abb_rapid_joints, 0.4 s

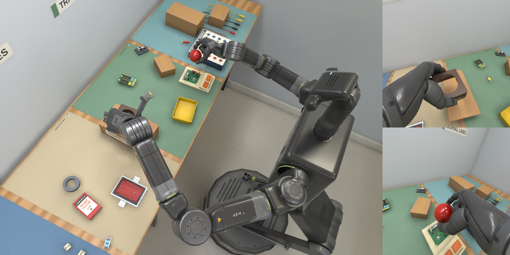R joints 73 29 -42 107 20 -106 89, 610 -187 157, 45 21 -87, 68 -71 18, 33, tips 15 14 124, 15 80 125, 6 45 63, -10 42 56, -22 42 51. L joints 104 53 -75 80 87 -65 48, 640 273 200, 8 -49 -87, -98 -18 0, 72, tips 17 -5 124, 21 -92 126, 4 -92 125, -12 -92 121, -28 -90 109. Torso joints 213. Base. Camera 263 649 1041, 17 -49 -86, -85 -51 12
T_ROB_R: MoveAbsJ [72.7,29.5,-42.4,107.2,19.7,-106.0,89.3], vmax, fine, tool0;
T_ROB_R: g_MoveTo 33.2;
T_ROB_R: Set_thumb [15.1,14.2,124.3];
T_ROB_R: Set_index [15.4,80.1,125.3];
T_ROB_R: Set_middle [6.3,44.6,62.6];
T_ROB_R: Set_ring [-10.4,42.0,56.0];
T_ROB_R: Set_little [-22.1,42.1,50.6];
T_ROB_L: MoveAbsJ [103.8,53.1,-74.9,79.7,87.5,-64.9,47.8], vmax, fine, tool0;
T_ROB_L: g_MoveTo 72.1;
T_ROB_L: Set_thumb [16.6,-4.8,124.4];
T_ROB_L: Set_index [21.1,-91.8,125.5];
T_ROB_L: Set_middle [4.2,-92.1,125.1];
T_ROB_L: Set_ring [-12.2,-92.1,121.3];
T_ROB_L: Set_little [-27.6,-90.0,108.9];
Set_torso [212.8];
Set_base [0.0,0.0,0.0];

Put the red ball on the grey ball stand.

T_ROB_R: MoveAbsJ [72.7,29.4,-42.4,107.0,19.6,-106.0,89.3], vmax, fine, tool0;
T_ROB_R: g_MoveTo 17.6;
T_ROB_R: Set_thumb [17.1,36.9,120.2];
T_ROB_R: Set_index [17.5,57.3,121.3];
T_ROB_R: Set_middle [6.3,44.7,62.5];
T_ROB_R: Set_ring [-10.6,42.3,55.8];
T_ROB_R: Set_little [-21.7,42.1,50.4];
T_ROB_L: MoveAbsJ [103.7,53.0,-74.9,79.5,87.5,-64.8,47.6], vmax, fine, tool0;
T_ROB_L: g_MoveTo 57.3;
T_ROB_L: Set_thumb [18.6,-62.8,106.4];
T_ROB_L: Set_index [20.5,-58.3,121.5];
T_ROB_L: Set_middle [4.7,-72.5,122.2];
T_ROB_L: Set_ring [-11.7,-82.6,121.3];
T_ROB_L: Set_little [-26.6,-91.0,107.9];
Set_base [2.3,0.1,0.4];
